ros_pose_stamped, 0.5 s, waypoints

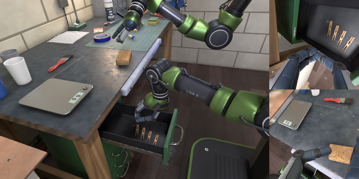R 600 -15 419, 49 38 -78, 50 -86 -11, 59, tips 0 27 116, 12 103 128, -12 103 128. L 467 109 169, 58 15 -80, -78 -19 -60, 0, tips 0 9 143, 12 -1 145, -12 -2 145. Camera 270 587 691, 32 -74 -59, -93 -35 -7
right_pose: {position: {x: 0.5997, y: -0.0148, z: 0.4194}, orientation: {x: -0.916, y: -0.227, z: -0.302, w: 0.134}}
right_gripper: {position: 0.0595}
right_thumb: {thumb_x: 0.0000, thumb_y: 0.0268, thumb_z: 0.1159}
right_index: {index_x: 0.0115, index_y: 0.1033, index_z: 0.1282}
right_middle: {middle_x: -0.0115, middle_y: 0.1034, middle_z: 0.1285}
left_pose: {position: {x: 0.4667, y: 0.1094, z: 0.1687}, orientation: {x: -0.748, y: 0.584, z: -0.192, w: 0.250}}
left_gripper: {position: 0.0000}
left_thumb: {thumb_x: 0.0000, thumb_y: 0.0088, thumb_z: 0.1433}
left_index: {index_x: 0.0115, index_y: -0.0013, index_z: 0.1449}
left_middle: {middle_x: -0.0115, middle_y: -0.0017, middle_z: 0.1452}

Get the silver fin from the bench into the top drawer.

right_pose: {position: {x: 0.5997, y: -0.0149, z: 0.4190}, orientation: {x: -0.917, y: -0.227, z: -0.300, w: 0.135}}
right_gripper: {position: 0.0594}
right_thumb: {thumb_x: 0.0000, thumb_y: 0.0269, thumb_z: 0.1157}
right_index: {index_x: 0.0115, index_y: 0.1026, index_z: 0.1289}
right_middle: {middle_x: -0.0115, middle_y: 0.1038, middle_z: 0.1281}
left_pose: {position: {x: 0.4842, y: 0.1125, z: 0.0634}, orientation: {x: -0.750, y: 0.606, z: -0.165, w: 0.206}}
left_gripper: {position: 0.0005}
left_thumb: {thumb_x: 0.0000, thumb_y: 0.0071, thumb_z: 0.1426}
left_index: {index_x: 0.0115, index_y: 0.0003, index_z: 0.1441}
left_middle: {middle_x: -0.0115, middle_y: -0.0009, middle_z: 0.1445}
